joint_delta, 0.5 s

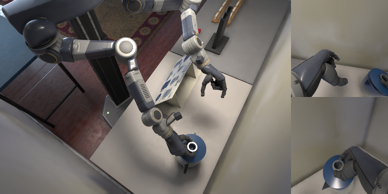R joints -50 76 108 61 -34 -26 -7, 700 8 195, 36 58 -73, 85 -53 0, 23, tips 15 21 124, 15 73 125, 7 45 63, -10 42 56, -22 42 51. L joints 60 71 -91 101 30 -56 109, 605 226 282, 43 -47 -77, -74 -67 0, 47, tips 15 -4 125, 15 -89 126, 6 -43 74, -10 -41 66, -21 -39 59. Torso joints 653. Base. Camera 761 -195 1028, -42 22 -88, 63 77 -11

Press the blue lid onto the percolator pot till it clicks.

R501480497480508520500485t502518496i502482496m500500500r499500501l501499501 L500500500500500500500499t500500500i500499500m500500499r500500499l500500500 B500500500
